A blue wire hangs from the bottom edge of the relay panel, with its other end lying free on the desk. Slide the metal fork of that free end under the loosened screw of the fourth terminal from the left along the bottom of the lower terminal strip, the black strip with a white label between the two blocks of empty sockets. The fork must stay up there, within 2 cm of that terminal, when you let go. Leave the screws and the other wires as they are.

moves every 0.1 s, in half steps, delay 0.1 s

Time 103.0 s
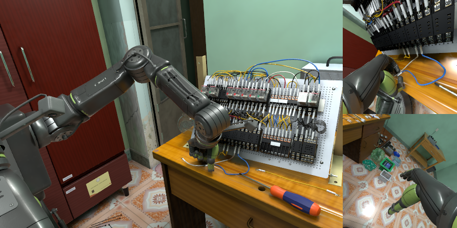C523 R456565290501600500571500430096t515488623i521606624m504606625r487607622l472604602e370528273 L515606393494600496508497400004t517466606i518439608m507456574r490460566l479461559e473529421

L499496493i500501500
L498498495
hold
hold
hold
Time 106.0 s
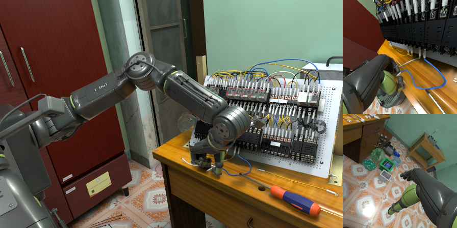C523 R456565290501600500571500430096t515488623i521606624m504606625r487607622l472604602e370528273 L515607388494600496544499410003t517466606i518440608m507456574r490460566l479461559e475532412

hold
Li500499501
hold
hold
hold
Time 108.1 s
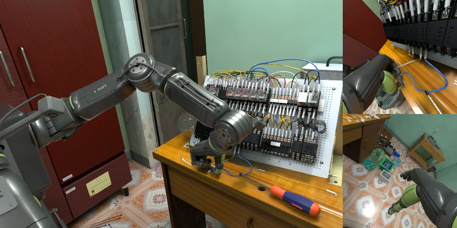C523 R456565290501600500571500430096t515488623i521606624m504606625r487607622l472604602e370528273 L515607389495600501547504412000t517463606i519446608m507456574r490460566l479461559e476533409

L498498499t501497498i501504498m500500497
Lm500500497r500500497
Lt500497499i500503499m500500497r500500497l501499498
L498500499m500500497l501499498
Lm500500497r500500497l500499498
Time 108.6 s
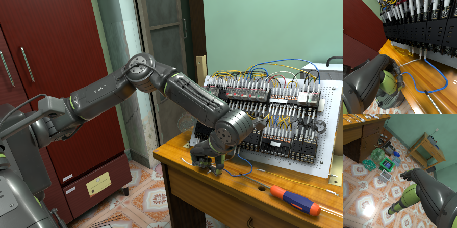C523 R456565290501600500571500430096t515488623i521606624m504606625r487607622l472604602e370528273 L515607388495600501547504412000t518463606i519447607m507456569r490460562l479460555e476533409

Lm500500497l500500498
hold
Lm500499497r500499498l500499498
hold
L497496501
L497494501r500498499
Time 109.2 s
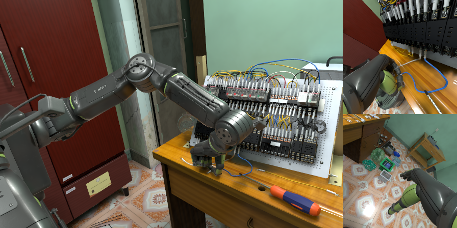C523 R456565290501600500571500430096t515488623i521606624m504606625r487607622l472604602e370528273 L516607388495600501547504412000t518463606i519447607m507455564r490459558l478458552e476533409

L497490503500506500500
L493486506500514500500
L491484511500520500500
L489484515500524500500
L489486519501530498500
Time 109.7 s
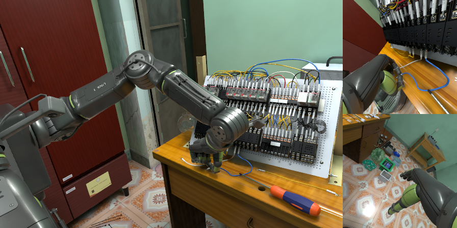C523 R456565290501600500571500430096t515488623i521606624m504606625r487607622l472604602e370528273 L514605390495600502536504407000t518462606i519447607m507455564r490458557l478458552e474529413

L489486519501532498500
L490486517500530500500
L492488514500526500500
L494492508500518500500
L496492505500510500500
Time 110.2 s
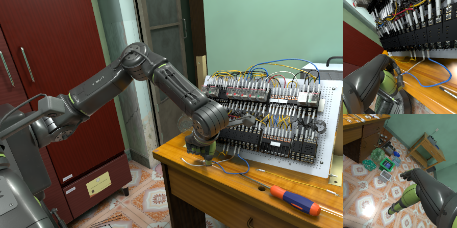C523 R456565290501600500571500430096t515488623i521606624m504606625r487607622l472604602e370528273 L513602395496600503510503401000t518462606i519447607m507455564r490458557l478458552e471526421

L499494502500504500500
L497496501
hold
hold
L498496499500504500500t500496498i501505498
L498492499500508500500t500493496i501507496
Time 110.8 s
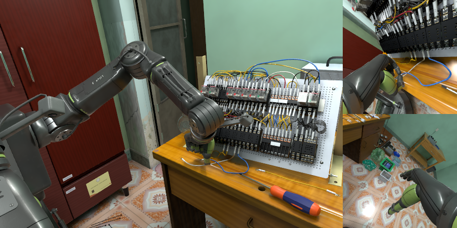C523 R456565290501600500571500430096t515488623i521606624m504606625r487607622l472604602e370528273 L512601395496600503507503400000t518462606i519447607m507455564r490458557l478458552e471525421

L498486499499514502500m500500499r499500499
L500484500499520502500t501492496i502507496l500500499
L500480500498524504500
L498478499498528504500r500499499
L499476497498530504500
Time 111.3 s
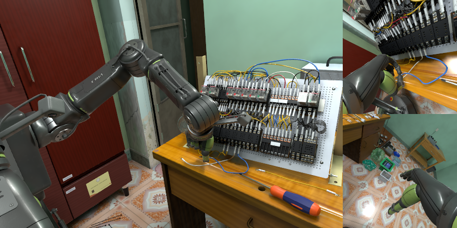C523 R456565290501600500571500430096t515488623i521606624m504606625r487607622l472604602e370528273 L513598395494600503489502401000t518462606i522448608m507455563r490458556l478458551e469523425

L501478498498530504500
L501478498498530504500
L501478498499530502500
L503478497501530503500
L508480497503530503500
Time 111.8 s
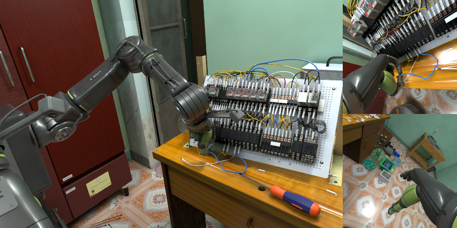C523 R456565290501600500571500430096t515488623i521606624m504606625r487607622l472604602e370528273 L513593395492600504462500408000t518462606i522448608m507455563r490457556l478458551e466521430

L511482496503530503500
L509484495503530503500
L509482495504530502500
L509482495504530502500
L509482495504530502500
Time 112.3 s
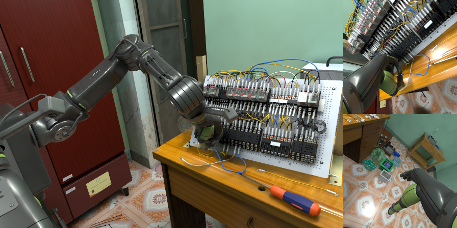C523 R456565290501600500571500430096t515488623i521606624m504606625r487607622l472604602e370528273 L517588394490599510437501423000t518462606i522448608m507455563r490457556l478458551e465520432

L509482495503530503500
L509482495501530503500t502493496i499508495m500500499
L508482497502530501500
L508482497504530502500
L509482495503530503500
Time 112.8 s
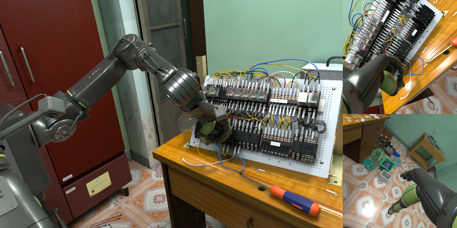C523 R456565290501600500571500430096t515488623i521606624m504606625r487607622l472604602e370528273 L520584393491598515417501444000t518462606i525448608m507455563r490457556l478458551e463520436

L509482495503530503500t502492496i495508494
L509484495504530502500
L512486492506530501500
L515488491509528500500
L517492490511528500500
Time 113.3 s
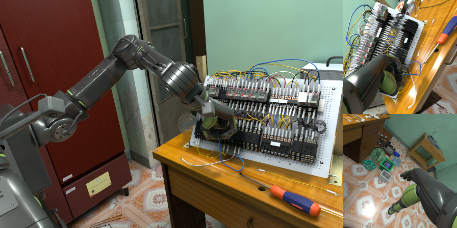C523 R456565290501600500571500430096t515488623i521606624m504606625r487607622l472604602e370528273 L523581391494597522405501469000t518462606i524448608m507455562r490457556l478458551e463521438

L519492491511528500500t504492495i497508494
L519492491512528499500
L517492490512528499500
L517492490512528499500i501506496
L517492490512528499500
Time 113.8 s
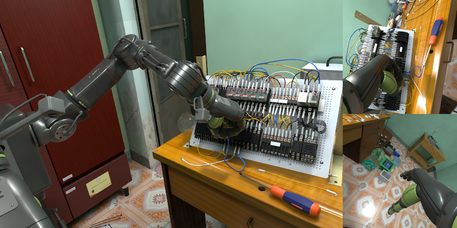C523 R456565290501600500571500430096t515488623i521606624m504606625r487607622l472604602e370528273 L529579389501594534400502496000t520463607i519448607m507455562r490457556l478458551e463521436

L520492489511528500500
L519492491511528500500
L517490490510528498500
L517492490510528498500
L520500489512526497500
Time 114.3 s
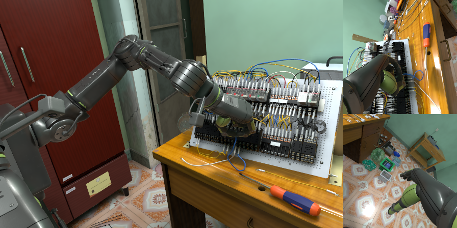C523 R456565290501600500571500430096t515488623i521606624m504606625r487607622l472604602e370528273 L536577387511590542403502523000t521463606i521448608m507455562r490457556l478458551e464521435

L524508486513526495500
L528516482514526493500
L531524479516524489500t500491496i500507496
L532526477516524488500
L532526477516524488500
